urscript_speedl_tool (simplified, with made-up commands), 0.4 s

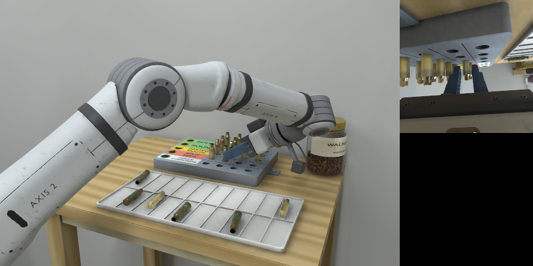R 77 304 840, -69 53 49, -57 1 -82, 19. Camera 355, 0 29 96, 100 0 0

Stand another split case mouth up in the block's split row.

speedl(in_tool([0.008, 0.024, -0.076, -0.39, 0.44, -0.42]), a=5)
rq_move(210)
